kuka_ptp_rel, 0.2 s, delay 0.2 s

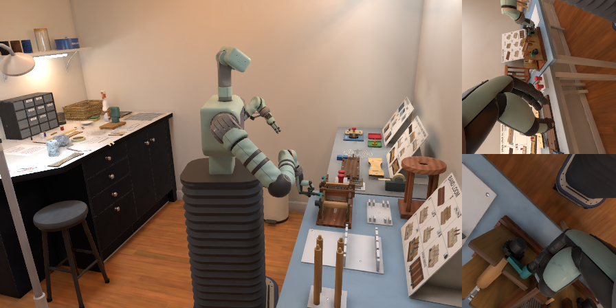R joints 43 31 -70 117 61 -128 -36, 403 -112 95, 90 -29 -33, -32 8 -94, 0, tips 18 37 68, 14 40 104, 5 37 62. L joints -27 37 55 123 130 -109 -54, 234 485 222, 50 18 -84, -37 93 -3, 23, tips 13 -22 105, 20 -57 106, 6 -57 105. Torso joints 338. Base. Camera 236 -1624 818, -13 94 -33, 99 11 -6

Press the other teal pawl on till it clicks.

R: PTP_REL {A1 -0.46, A2 -0.28, A3 -0.21, A4 0.53, A5 0.25, A6 -1.09, A7 0.91}
L: PTP_REL {A1 0.18, A2 0.12, A3 -0.21, A4 -0.04, A5 -0.20, A6 0.04, A7 0.14}
